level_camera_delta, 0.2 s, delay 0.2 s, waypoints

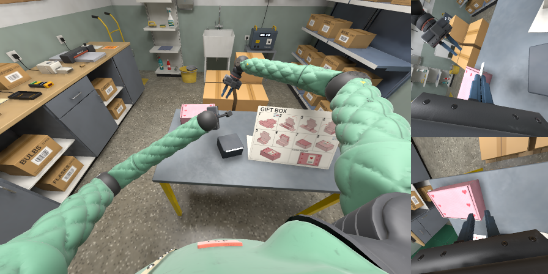R 129 506 834, -40 90 -15, 91 41 0, 24. L 66 493 607, 29 52 80, 9 82 -56, 0. Base. Head -13 47. Camera 678, 0 74 67, 100 0 0

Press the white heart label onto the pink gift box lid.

R500500500500500500500 L454501578506507500500 B499500500 E502499
